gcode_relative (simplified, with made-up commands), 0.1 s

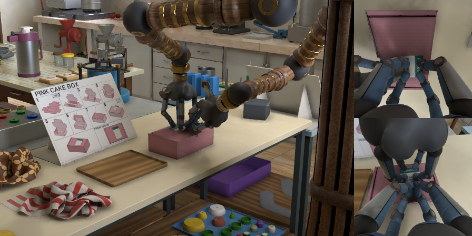R 580 -23 109, 81 -8 -59, -48 -67 -57, 1, tips 0 -10 179, 11 0 179, 0 11 178, -11 2 180. L 651 -18 94, -1 1 -100, 69 72 0, 32, tips 0 27 179, 26 0 178, 0 -25 178, -27 0 179. Base. Camera -674 1507 734, 63 -72 -29, -75 -66 0

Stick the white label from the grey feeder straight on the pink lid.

T1 G91 G1 X0.0 Y0.0 Z0.0 A0.0 B0.0 C0.0 S0.0
T1 M100 (thumb) 0.0 1.7 -0.5
T1 M100 (index) -1.5 0.0 -0.5
T1 M100 (middle) 0.1 -1.6 -0.5
T1 M100 (ring) 2.0 -0.4 -0.5
T2 G91 G1 X0.1 Y-0.2 Z-0.4 A0.0 B0.0 C0.0 S36.0
T2 M100 (middle) 0.0 -1.5 0.4
